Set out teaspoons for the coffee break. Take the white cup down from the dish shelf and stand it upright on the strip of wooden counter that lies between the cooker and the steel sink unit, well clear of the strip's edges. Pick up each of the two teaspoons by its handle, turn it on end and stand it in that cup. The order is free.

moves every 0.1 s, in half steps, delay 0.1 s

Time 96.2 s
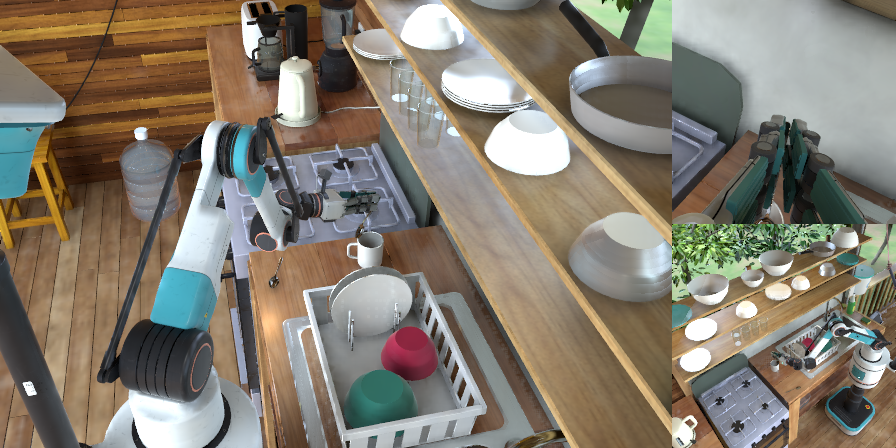C538 R533775624590517539541492409007e459679531

R515500495519516484500
R507510496512510489500
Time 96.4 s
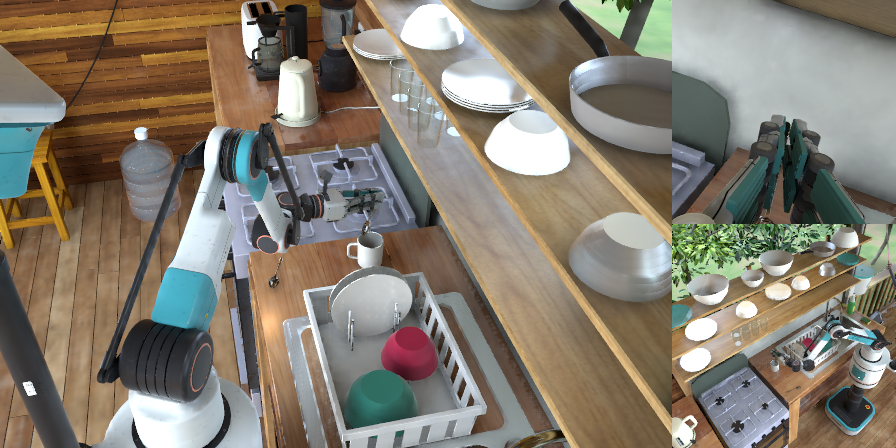C538 R536774624594508534534497406007e460684534

R503508495
hold
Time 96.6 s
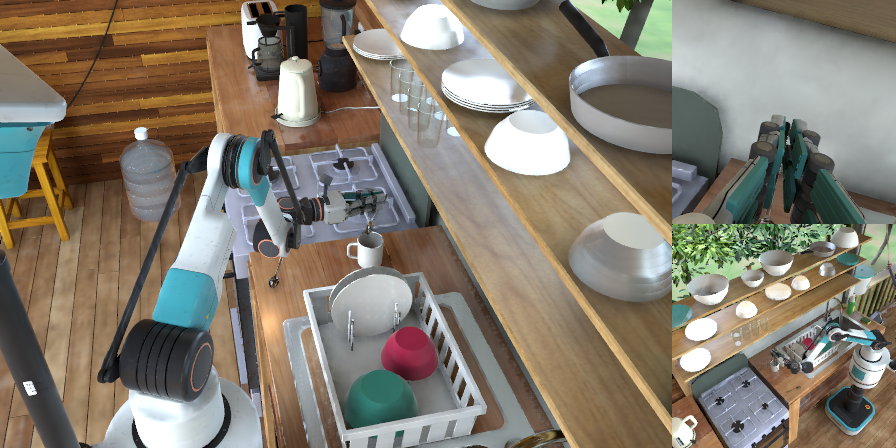C538 R537775624595504532532500405007e460687535

hold
hold
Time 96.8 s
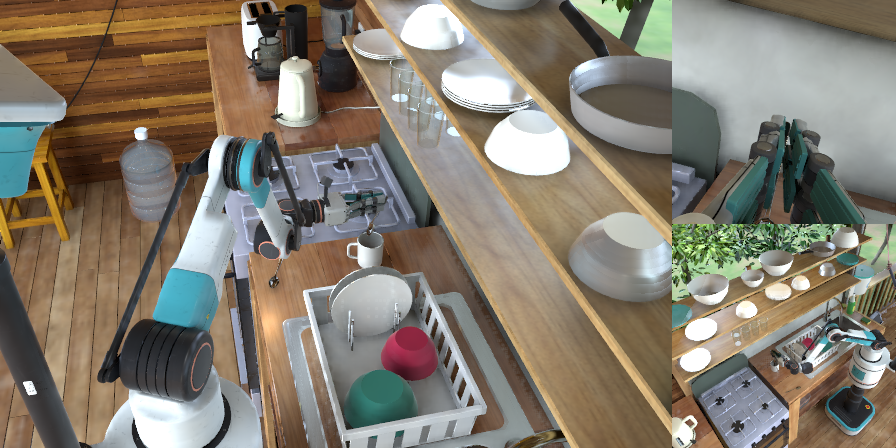C538 R537776624595504532532500405007e460687535

R498514498
R495534497
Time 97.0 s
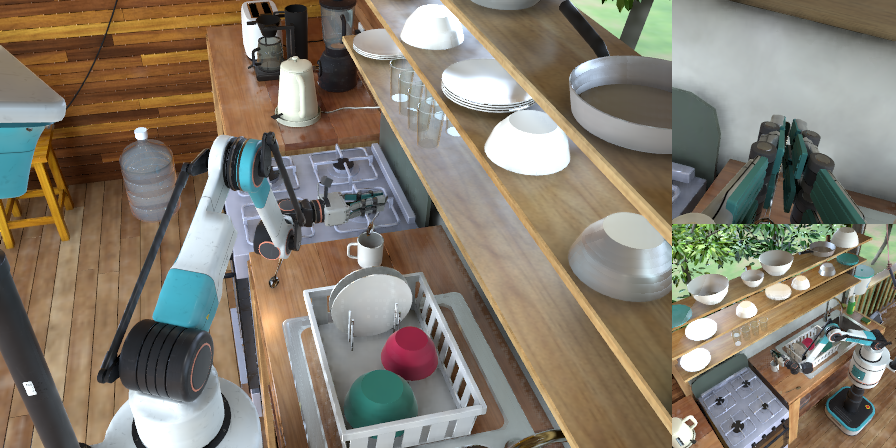C538 R537776624595504532532500405007e460688536

R495552497
R495562497
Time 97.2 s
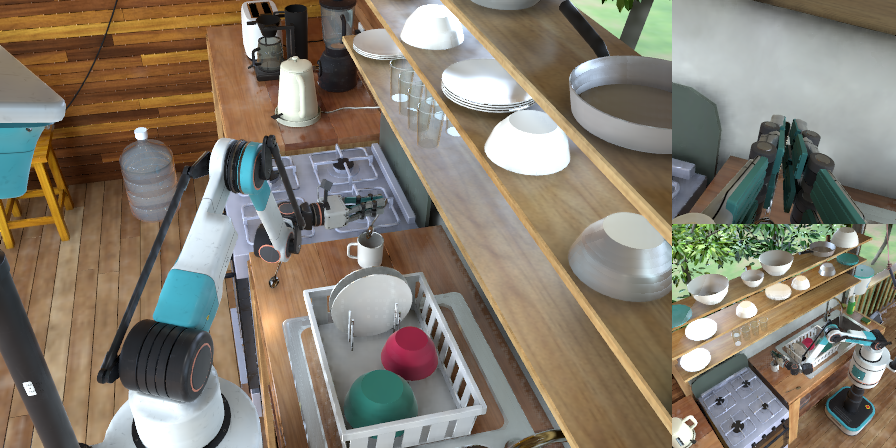C538 R536781623595503532532500405007e460694538

R495564497
R493560495
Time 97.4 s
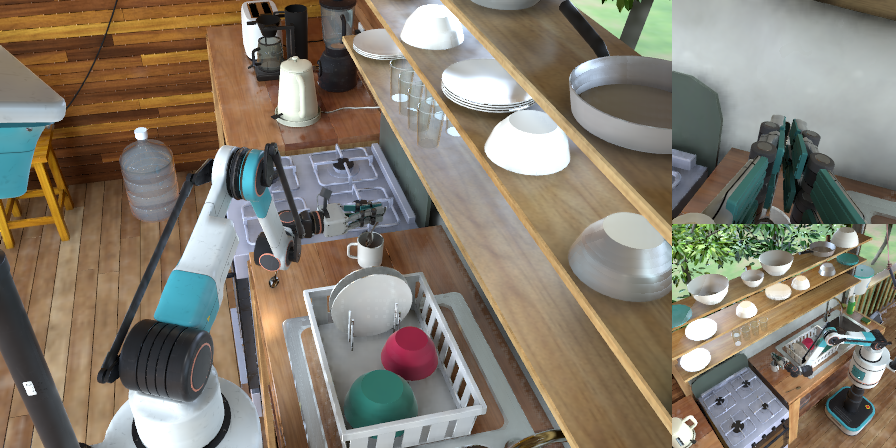C538 R536789624595503532532500405007e461700540

R495548495
R497538497
